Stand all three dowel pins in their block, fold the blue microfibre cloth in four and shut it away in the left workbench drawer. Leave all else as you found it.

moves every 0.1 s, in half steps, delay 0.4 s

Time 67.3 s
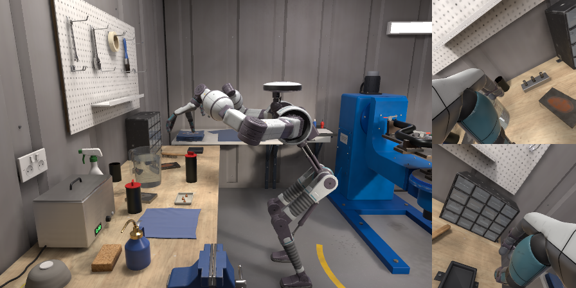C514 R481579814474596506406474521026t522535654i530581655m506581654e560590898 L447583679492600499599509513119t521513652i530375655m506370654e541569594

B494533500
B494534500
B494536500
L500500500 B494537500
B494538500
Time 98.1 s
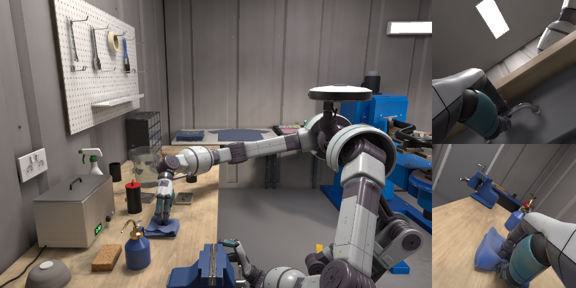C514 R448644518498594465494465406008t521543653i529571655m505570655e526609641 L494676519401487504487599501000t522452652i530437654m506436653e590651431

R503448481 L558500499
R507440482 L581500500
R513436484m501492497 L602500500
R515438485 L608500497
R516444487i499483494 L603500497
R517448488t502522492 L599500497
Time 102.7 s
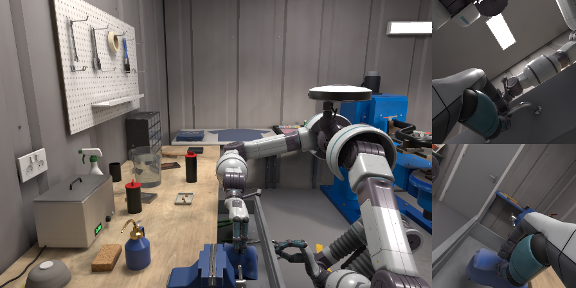C514 R521652476498593463496463407007t522543653i530571655m506569654e525610634 L561676517401487504487599501000t522451652i530437654m506436653e621648419

R504558555509500501500e508508540
R501552552508500499500e507502536
R504546544510500498500e506504528
R502536536508500499500
R502528530509500501500
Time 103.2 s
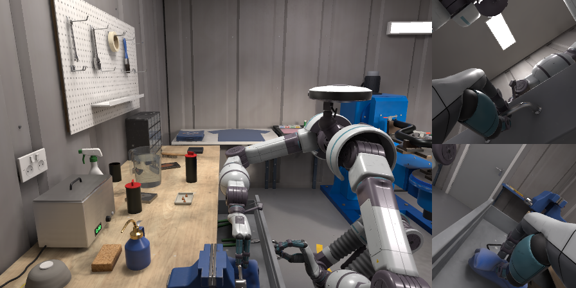C514 R523670488498595469496469405006t522543653i530570655m506569654e528617643 L561676517401487504487599501000t522451652i530437654m506436653e621648419

R500520524
R500510511504498500500
hold
R499500498502500499500
hold
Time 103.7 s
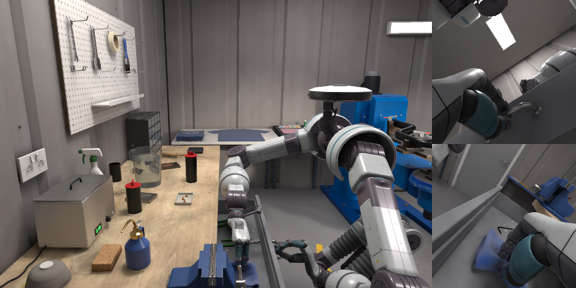C514 R523679497498597475496475403006t522543653i529570655m506569654e530618648 L561676517401487504487599501000t522451652i530437654m506436653e621648419

hold
R502498499t501514495i500491496m500498498
R502496499t500499499i500505499m500509500
R500494500t500488500i500514499m500516500
R500494500t500487501i500515500m500516501
R500492500t500488501i500512500
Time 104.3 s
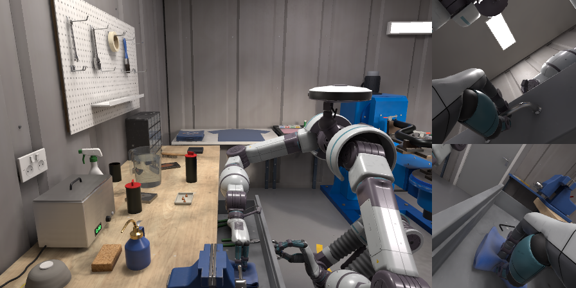C514 R523680498499597476496476403006t522543653i529570655m506569654e530617649 L561676517401487504487599501000t522451652i530437654m506436653e621648419

R502486499t500495500i500504500m500503500
R500476500t500499500
R500464500t500501500i500498500
R500448500
R501434502e491458508
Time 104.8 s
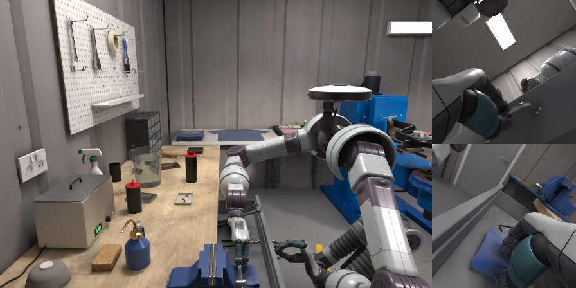C514 R523679498499597476496476403037t521530653i530587655m506587655e529617649 L561676517401487504487599501000t522451652i530437654m506436653e621648419

R501422508e490448513
R500412515e492444521
R502410521500500500500e494446522
R503410523e496446526
R501414522e498448525
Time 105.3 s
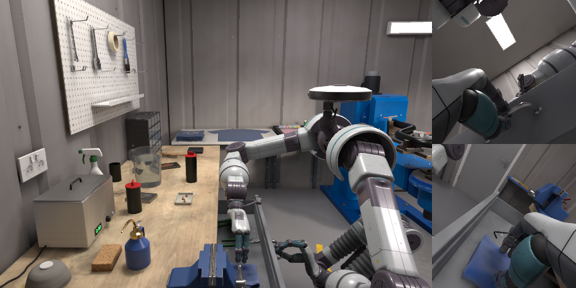C514 R523668498499597476496476403037t522529653i530586654m506587654e528611650 L561676517401487504487599501000t522451652i530437654m506436653e621648419

R501424522e500454520
R501434517e501460517
R502444514e501468513
R501454513e501474513
R499464509e501478513
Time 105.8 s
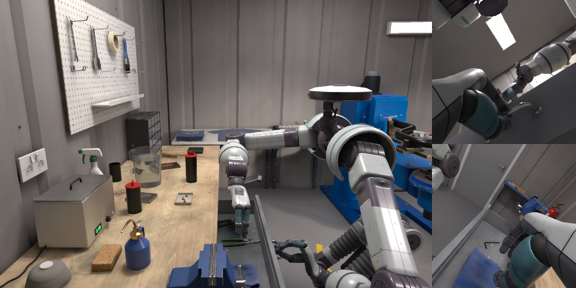C514 R523645504498597476496476403037t522529653i530586654m506587654e527597656 L561676517401487504487599501000t522451652i530437654m506436653e621648419

R502478504
hold
hold
hold
R500500500 L501502497t501490496i499507497m500502499
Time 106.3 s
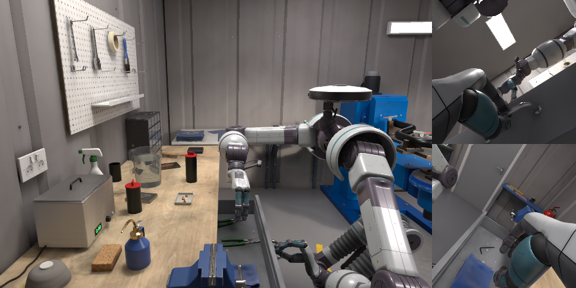C514 R524630508499597476496476403037t522529653i530586654m506587654e527588660 L561676517401487504487599501000t522451652i530437654m506436653e621648419

L498502496t501500500i500501500m500501500
L494504496t500501500i500499500m500499500
L486506497t500501500
L480506500t500501500i500500499m500498500
L478506501t500502500i500499500m500498500
L475506502t500505500i500495500m500494500
L464504502t499511501i500486500m500490501
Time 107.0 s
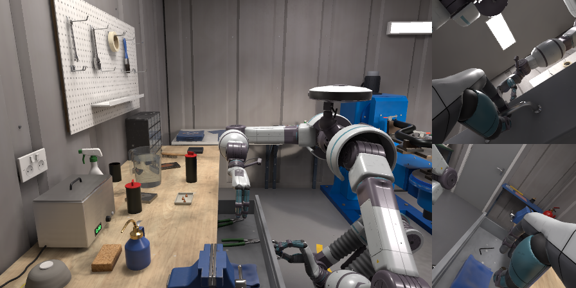C514 R524630508499597476496476403037t522529653i530586654m506587654e527588660 L561676517401487504487599501000t523452652i531435654m506436653e621648419

L448500501t500517502i499484500m500488502
L435500500t500521503i499491500
L422502501499500498500t500522504
L411502501t499519503
L402500501t499516502m500499500
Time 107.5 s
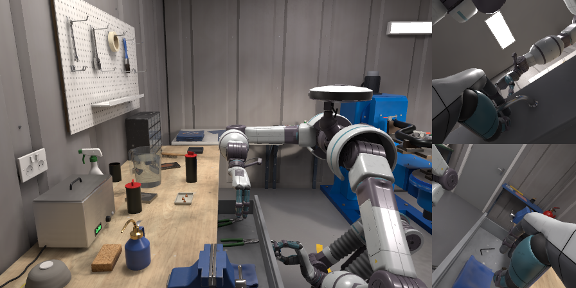C514 R524630508499597476497476403037t522529653i530586654m506587654e527588660 L556677517401487504487599501002t522451650i531428654m506429653e619649420

L399500502t499513502
L399500502
L398502500
L402502501t500505501
L410500499t500504501
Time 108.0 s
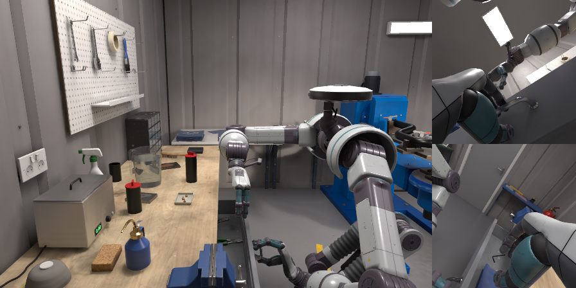C514 R524630508499597476496476403037t522529653i530586654m506587654e527588660 L537677518401488504488599501028t522468653i530419654m506420654e613650422

L420500502t499502501
L428500500t499501500
L437500501t499500500
L445498500t500499500
L454500500t500497500
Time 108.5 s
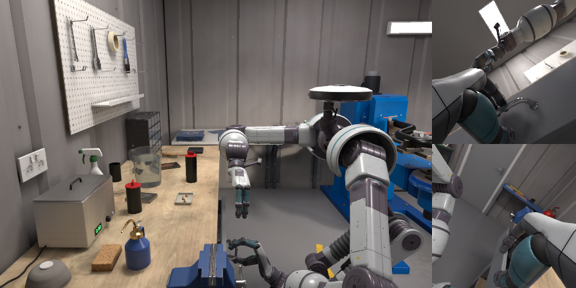C514 R524630508499597476496476403037t522529653i530586654m506587654e527588660 L511677518401488504488599500033t522473654i530419654m506420654e603653428

L463498501t500497500
L470498500t500496500
L474498500t500495499
L478498499501500502500t500495499
L483500501
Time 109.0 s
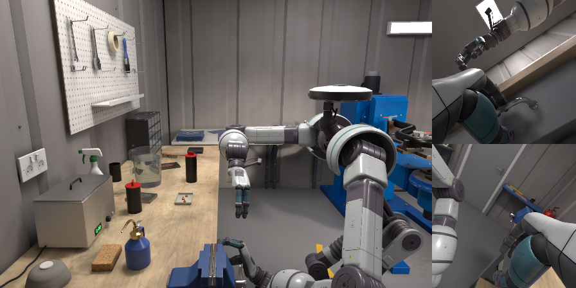C514 R524630508499597476496476403037t522529653i530586654m506587654e527588660 L498678519401488504488599501032t521472654i530419654m506420654e598655430

L487500501t500498500
L489500500t500498500
L491498499
L491498499
Lt500499500
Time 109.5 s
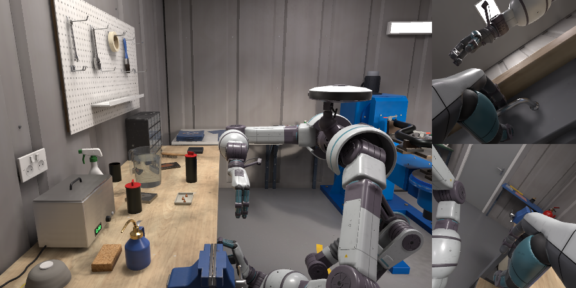C514 R524630508499597476496476403037t522529653i530586654m506587654e527588660 L491678519401487505487599501026t521466653i530419654m506420654e595656433

hold
hold
L506494498
L519490498
L539492500
L555496500
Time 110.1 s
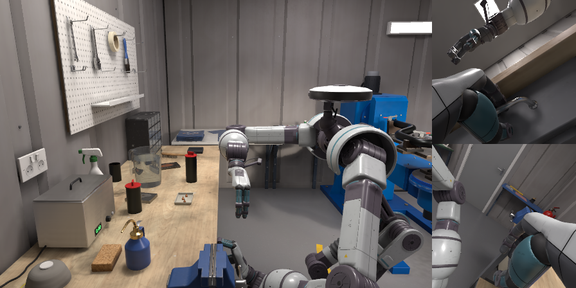C514 R524630508499597476496476403037t522529653i530586654m506587654e527588660 L491678519401488505488599501024t521464653i530419654m506420654e596656433

L569500499
L575500496e528488479
L573502497
L565500498
L556500500
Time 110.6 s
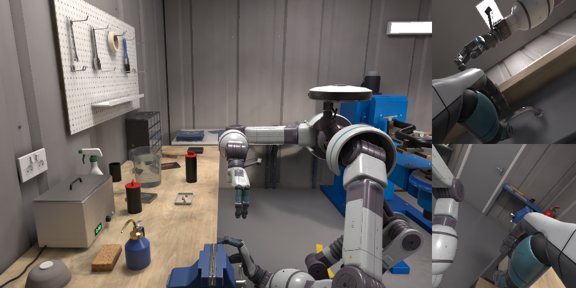C514 R524630508499597476496476403037t522529653i530586654m506587654e527588660 L500676519401488504488599501024t521464653i530419654m506420654e599655430

L548500499
L539500500
L530500498
L517500499
hold
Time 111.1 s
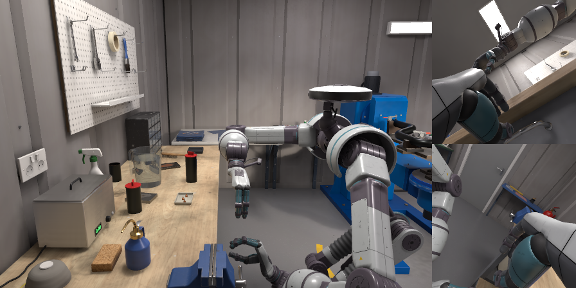C514 R524630508499597476496476403037t522529653i530586654m506587654e527588660 L517676518401488504488599501024t521464653i530419654m506420654e607652425

hold
hold
hold
hold
hold
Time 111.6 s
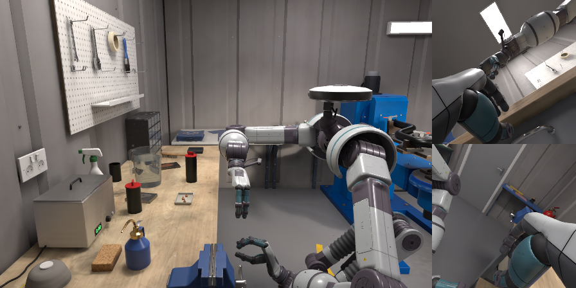C514 R524630508499597476496476403037t522529653i530586654m506587654e527588660 L523676518401488504488599501024t521464653i530419654m506420654e610652424

hold
hold
hold
hold
hold
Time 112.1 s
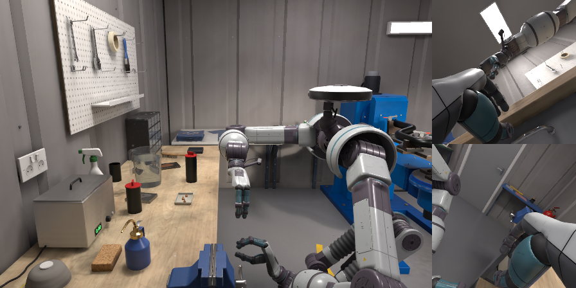C514 R524630508499597476496476403037t522529653i530586654m506587654e527588660 L523676518401487504487599501024t521464653i530419654m506420654e610652424

hold
hold
hold
hold
hold
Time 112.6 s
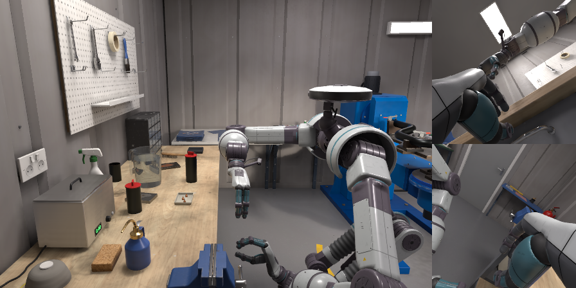C514 R524630508499597476496476403037t522529653i530586654m506587654e527588660 L523676518401487504487599501024t521464653i530419654m506420654e610652424

done
